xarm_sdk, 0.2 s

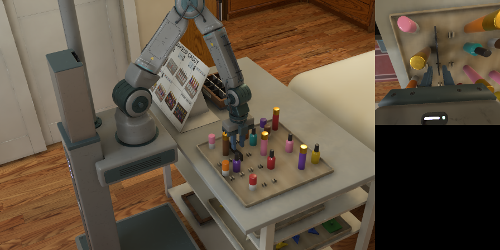R 404 -178 69, 0 0 -100, 100 0 0, 24. Camera -311 -1345 1161, 33 74 -59, 90 -44 -5
arm.set_servo_cartesian([403.6, -178.5, 69.0, -179.8, -0.1, 90.3])
arm.set_gripper_position(185)

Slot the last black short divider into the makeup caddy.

arm.set_servo_cartesian([404.7, -178.5, 45.4, -179.8, -0.1, 89.8])
